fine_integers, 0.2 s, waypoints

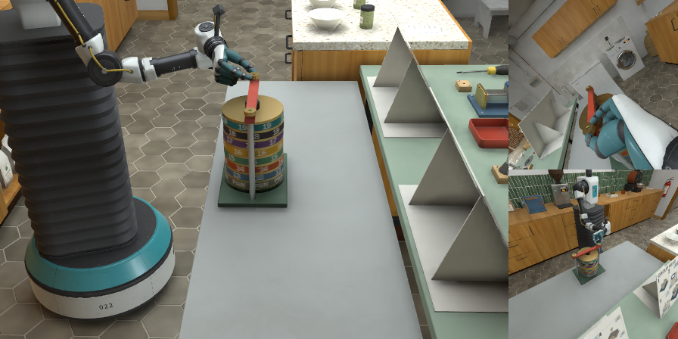R 505 -501 266, 71 -65 -27, -68 -74 0, 9, tips 13 30 123, 15 64 125, 7 45 62, -10 43 56, -22 42 51. Base. Camera 169 -1889 878, 20 82 -54, 97 -25 -2
50456,-50052,26556,20536,-8005,15612,922,1311,3048,12271,1518,6409,12501,673,4532,6243,-1011,4344,5574,-2185,4189,5052,0,0,0

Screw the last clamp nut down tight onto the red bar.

50765,-50328,26548,20254,-8345,15394,0,2031,6478,10719,2231,2762,10602,671,4455,6299,-1023,4375,5552,-2145,4189,5048,11,-5,2
